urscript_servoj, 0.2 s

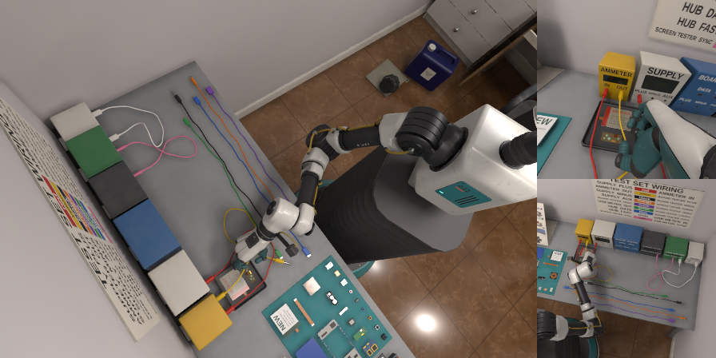R joints -3 30 115 16 -65 58, 468 -340 60, 24 34 -91, 81 -58 0, 13, tips 17 27 106, 17 67 108, 7 44 74, -10 40 66, -22 40 59. Torso joints 335. Base. Camera 591 -435 1118, -35 0 -94, -51 84 18
servoj([-0.0485, 0.5170, 2.0126, 0.2850, -1.1428, 1.0049])
rq_move(221)
set_thumb([0.017, 0.027, 0.106])
set_index([0.017, 0.067, 0.108])
set_middle([0.007, 0.044, 0.074])
set_ring([-0.010, 0.040, 0.066])
set_little([-0.022, 0.040, 0.059])
set_torso([0.335])
set_base([0.000, 0.000, 0.0000])

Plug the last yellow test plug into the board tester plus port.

servoj([-0.0886, 0.6221, 2.0295, 0.4765, -1.0648, 0.8819])
rq_move(222)
set_index([0.017, 0.067, 0.107])
set_middle([0.007, 0.043, 0.073])
set_ring([-0.010, 0.040, 0.065])
